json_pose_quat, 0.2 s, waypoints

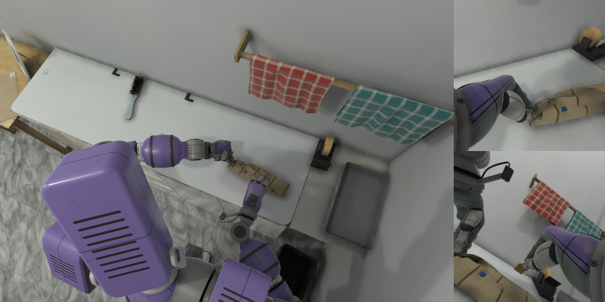R 432 -105 905, 78 -1 -63, 63 -1 78, 0, tips 14 39 126, 17 51 125, 4 46 125, -13 47 122. L 476 35 842, -19 -40 -89, -98 2 21, 0, tips 14 -39 125, 20 -50 126, 3 -48 125, -13 -47 121. Base. Camera 144 -190 1965, 30 21 -93, 39 -92 -8
{"right": {"position": [0.432, -0.105, 0.905], "rotation": [0.306, 0.643, 0.634, 0.302], "gripper": 0.000, "thumb": [0.014, 0.039, 0.126], "index": [0.017, 0.051, 0.125], "middle": [0.004, 0.046, 0.125], "ring": [-0.013, 0.047, 0.122]}, "left": {"position": [0.476, 0.035, 0.842], "rotation": [0.218, 0.698, -0.678, 0.072], "gripper": 0.000, "thumb": [0.014, -0.039, 0.125], "index": [0.020, -0.050, 0.126], "middle": [0.003, -0.048, 0.125], "ring": [-0.013, -0.047, 0.121]}, "base": [0.000, 0.000, 0.000]}

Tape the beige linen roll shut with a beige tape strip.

{"right": {"position": [0.418, -0.075, 0.886], "rotation": [0.333, 0.626, 0.624, 0.329], "thumb": [0.017, 0.066, 0.116], "index": [0.020, 0.036, 0.119], "middle": [0.005, 0.041, 0.122]}, "left": {"rotation": [0.220, 0.700, -0.675, 0.077], "thumb": [0.017, -0.058, 0.119], "index": [0.020, -0.041, 0.122], "middle": [0.004, -0.044, 0.123], "ring": [-0.013, -0.048, 0.122]}}
